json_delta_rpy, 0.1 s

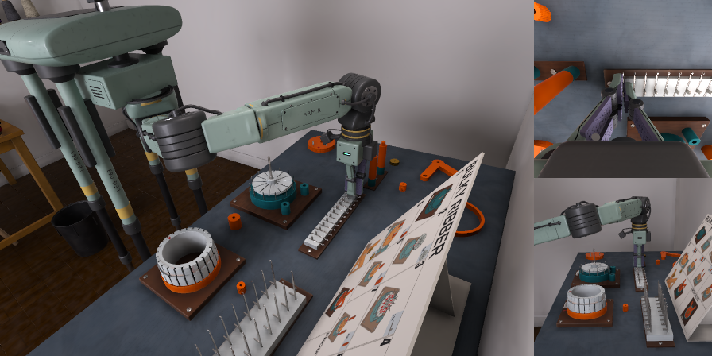R 730 166 38, 0 0 -100, -1 -100 0, 1. Base. Camera 983 -438 516, -55 62 -55, 79 60 -11

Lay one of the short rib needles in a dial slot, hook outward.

{"arm": {"position": {"x": 0.0, "y": -0.2, "z": 2.5}, "grip": 0.00}}
